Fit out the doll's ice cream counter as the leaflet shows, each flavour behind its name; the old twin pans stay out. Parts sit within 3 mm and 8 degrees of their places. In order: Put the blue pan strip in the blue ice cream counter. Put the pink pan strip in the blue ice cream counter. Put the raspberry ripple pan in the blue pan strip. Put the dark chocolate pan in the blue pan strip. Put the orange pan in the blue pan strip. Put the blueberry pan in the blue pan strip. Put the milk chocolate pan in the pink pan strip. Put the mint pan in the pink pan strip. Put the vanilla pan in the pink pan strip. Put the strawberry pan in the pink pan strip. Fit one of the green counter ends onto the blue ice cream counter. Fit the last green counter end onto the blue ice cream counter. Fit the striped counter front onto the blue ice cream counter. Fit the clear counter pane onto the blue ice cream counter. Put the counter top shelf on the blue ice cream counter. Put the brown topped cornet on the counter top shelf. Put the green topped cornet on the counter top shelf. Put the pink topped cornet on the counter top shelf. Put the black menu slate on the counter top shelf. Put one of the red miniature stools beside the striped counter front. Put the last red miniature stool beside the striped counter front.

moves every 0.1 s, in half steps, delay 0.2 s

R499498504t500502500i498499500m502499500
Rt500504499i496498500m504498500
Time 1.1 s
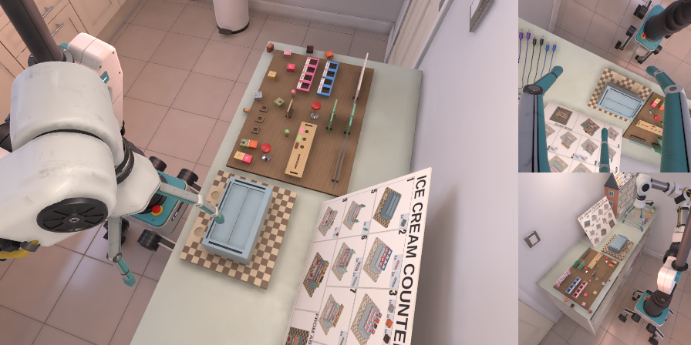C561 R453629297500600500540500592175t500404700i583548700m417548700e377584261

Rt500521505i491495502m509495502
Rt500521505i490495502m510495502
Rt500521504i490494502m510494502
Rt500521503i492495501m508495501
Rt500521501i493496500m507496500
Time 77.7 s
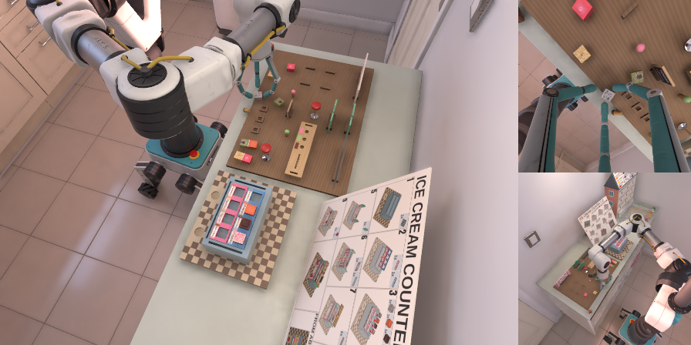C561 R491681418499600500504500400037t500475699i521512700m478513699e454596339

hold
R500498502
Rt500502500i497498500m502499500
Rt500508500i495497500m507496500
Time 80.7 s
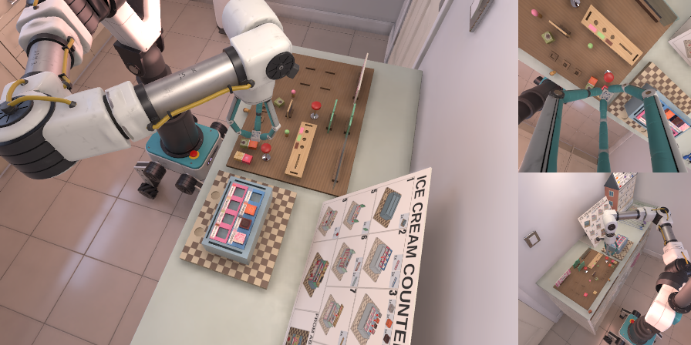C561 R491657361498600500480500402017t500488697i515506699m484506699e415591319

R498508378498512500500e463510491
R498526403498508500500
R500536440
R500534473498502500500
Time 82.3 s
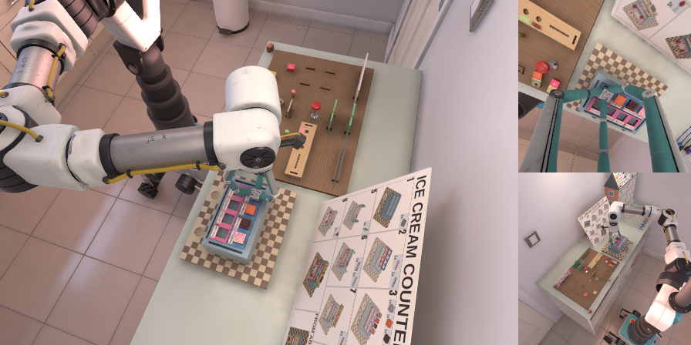C561 R491663328497600497467496406017t500488697i515506699m484506699e405595316

R498506501m509498498
R497504503
hold
R499498504
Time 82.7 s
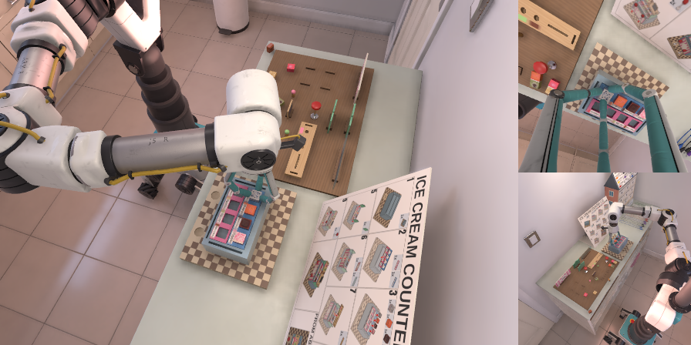C561 R491665328497600497467496406017t500488697i515506699m484506699e405596316

hold
hold
Ri496499499m504499499
Rt500501500i500500501m501500500
Rt500499500i501501500m499501500
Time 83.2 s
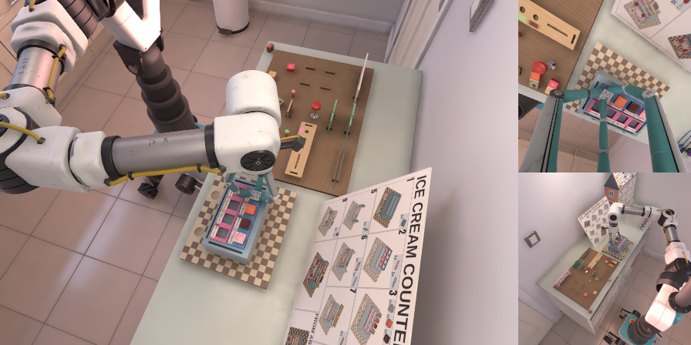C561 R491665328497600497467496406017t500488697i515506699m484506699e405596316

Rt500498500i501501500m499501500
Rt500497500i502501500m498501500
Rt500496500i502502500m498501500
Rt500493501i505504500m495504500
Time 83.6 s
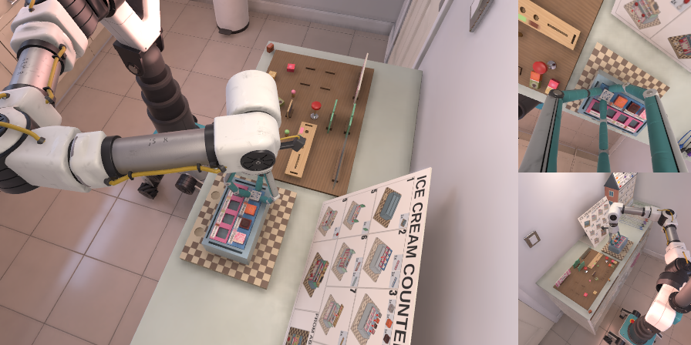C561 R491665328497600497467496406020t500487697i517507699m483507699e405596316

Rt500493501i505505500m497504500
Rt500494501i502503500m498504500
Rt500497501m500502500
Rt500498501
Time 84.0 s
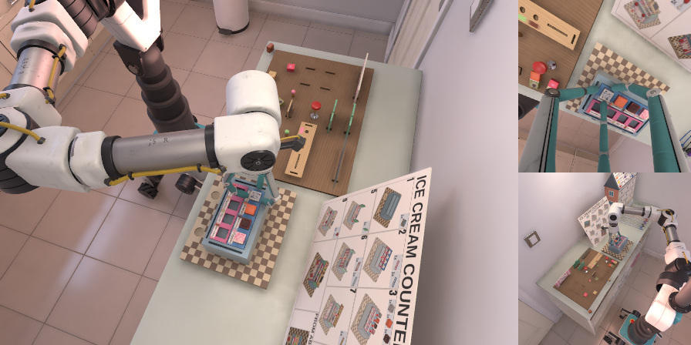C561 R491665328497600497467496406034t500478698i522512699m479511699e405596316

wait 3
R500486502
R500474502
R499464504
R499464504
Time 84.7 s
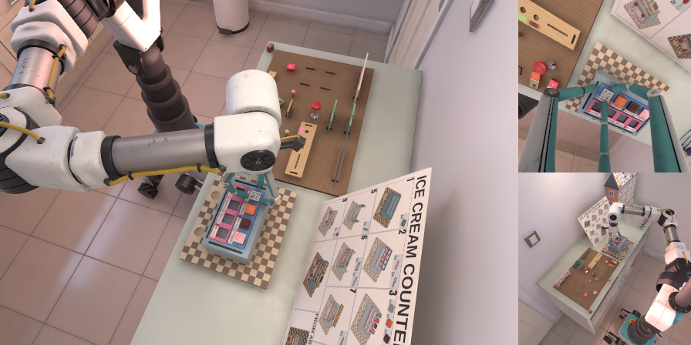C561 R491664328497600497467496406035t500476699i521512699m479512699e405596316

R499472504
R500484502
hold
hold
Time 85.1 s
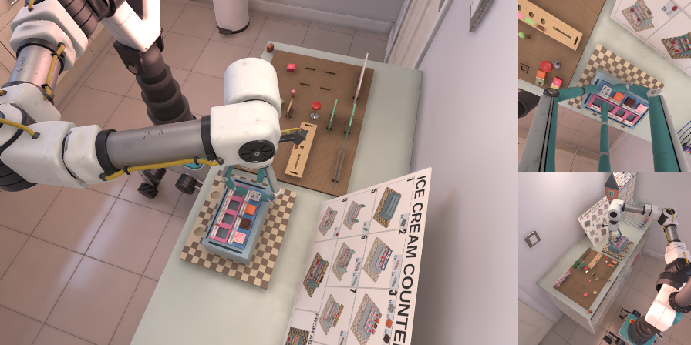C561 R491659328498600497467496406035t500476699i521512699m479512699e405594316

hold
Rt500512499i504503500m496503500
Rt500519494
Rt500519494
Rt500518493
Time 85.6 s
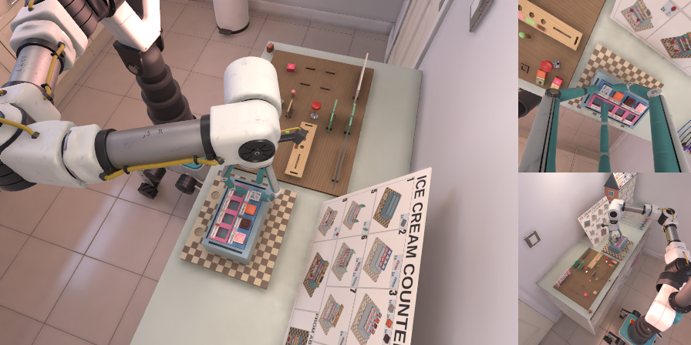C561 R491659328497600497467496406033t500483699i523513699m477513699e405594316

Rt500518492
Rt500517491
Rt500517490
Rt500516489
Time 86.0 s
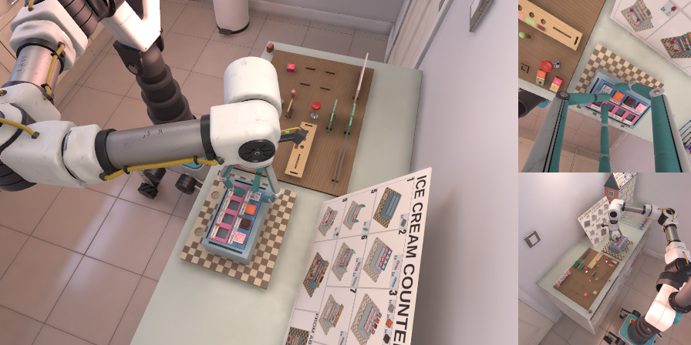C561 R491659328497600497467496406033t500512686i525514699m475514699e405594316

Rt500514491
Rt500512492
Rt500510494
Rt500510494
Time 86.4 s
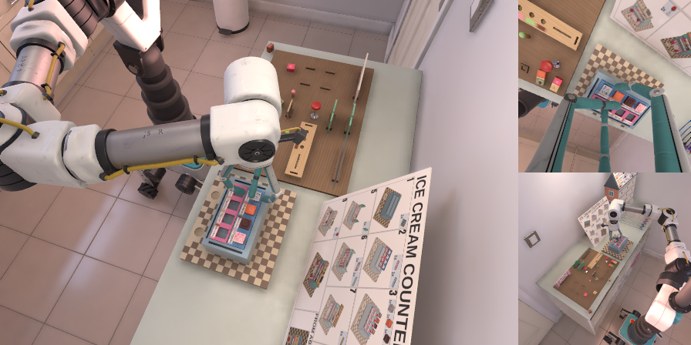C561 R491659328497600497467496406045t500529675i525514699m475514699e405594316

Rt500508495
R499494504t500505497
R499484506
R500470510498498500500
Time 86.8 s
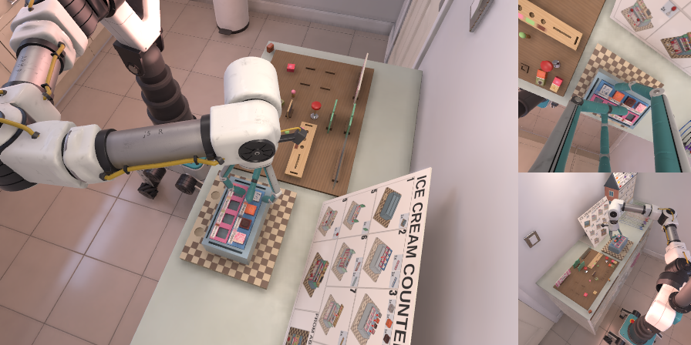C561 R491659328497600497467496406053t500542667i525514699m475514699e405594316

R498460534499494498500
R499456564497490497500e507478506
R499464600495484497500
R498476627495480495500
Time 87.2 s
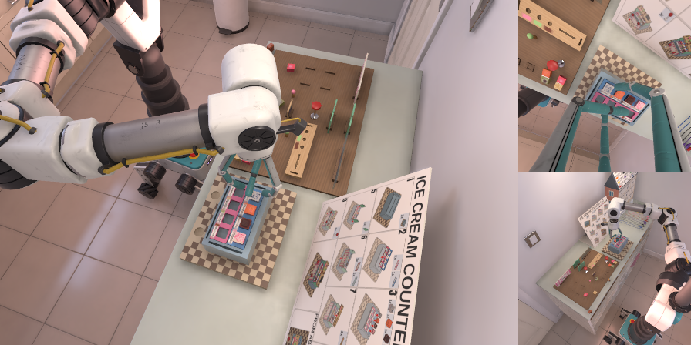C561 R491654331498600496469496405054t500542667i525514699m475514699e406593317

R497490641493476494500
R496500645494472492500
R496508645493470494500
R497512643493468494500e561486521
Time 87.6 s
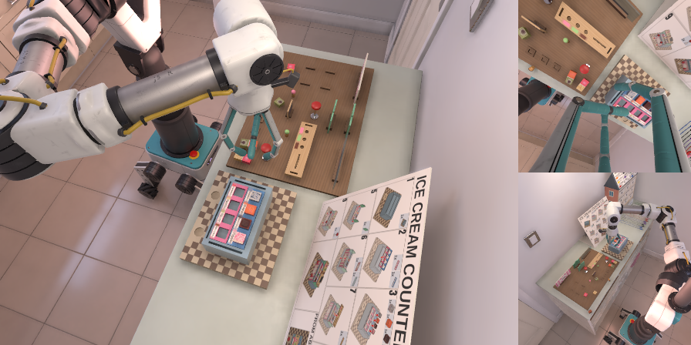C561 R491651352502600492481492402054t500542667i525514699m475514699e410589318

R497516643491468494500e570480527
R495518641489466493500e580480536
R494520638489466493500e588480546
R496518639489464493500e592478553
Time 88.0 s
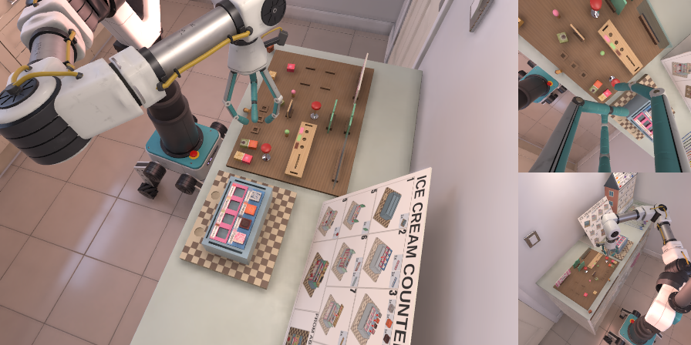C561 R492654379509599486502486401054t500542667i525514699m475514699e426584324

R496518637489464495500
R496518639487464495500
R496518639487466495500
R496518639485466494500
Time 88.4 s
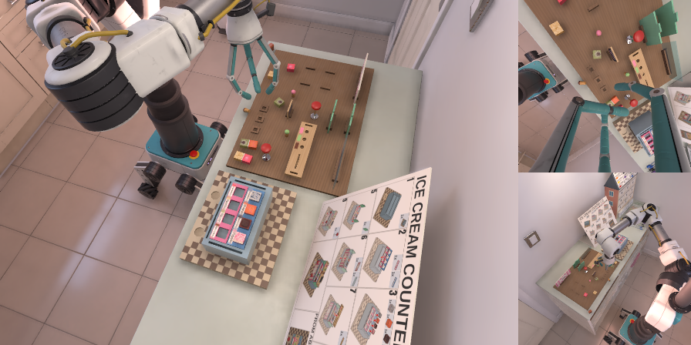C561 R492657400515597482521479404054t500542667i525514699m475514699e440581332

R496518639484466496500e603480619
R496520639484466496500e596482632
R498522639484468496500e587486642
R498522639486468497500
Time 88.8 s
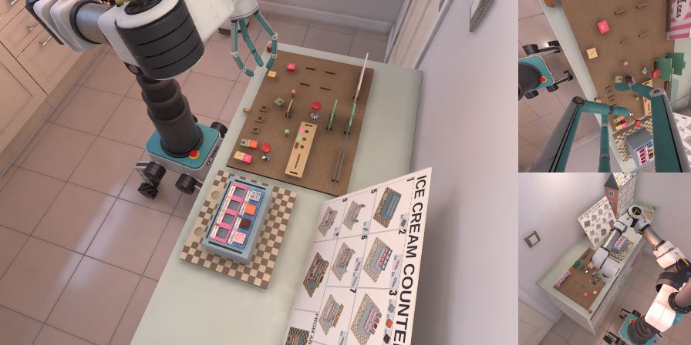C561 R492660424522595477539469413054t500542667i525514699m475514699e460577352

R497526641486470499500
R500530640486472499500
R502536638486474499500
R505542633488476499500
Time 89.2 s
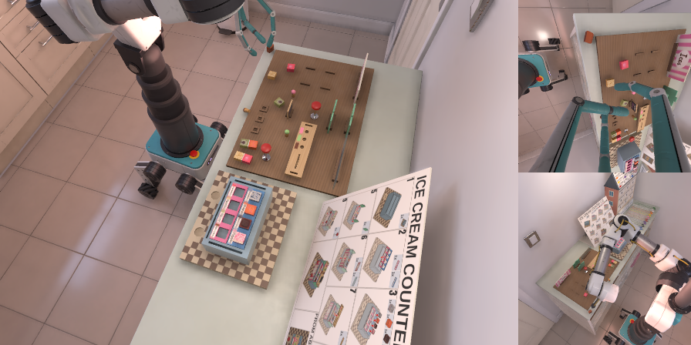C561 R492664448528592472554461425054t500542667i525514699m475514699e475575379

R508550613490480498500
R512556587492484498500
R515552549
R512540519498494500500
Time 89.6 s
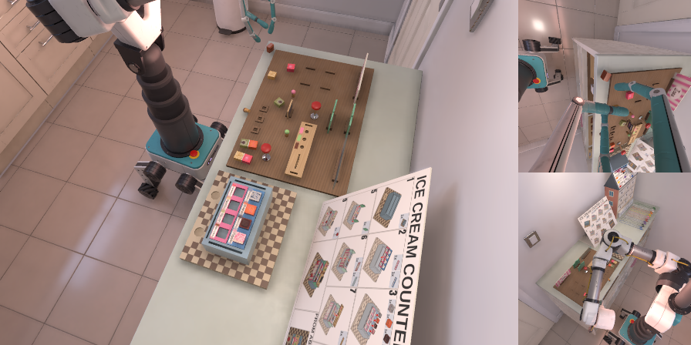C561 R494673471533589469564455438054t500542667i525514699m475514699e483581411

R508524502
hold
hold
hold
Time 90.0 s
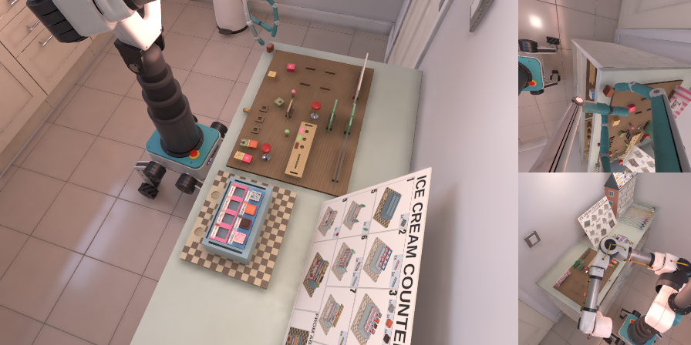C561 R496679474533589468565454440054t500542667i525514699m475514699e483583414

hold
hold
R498498500
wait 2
R501506496500498500500
R506514493
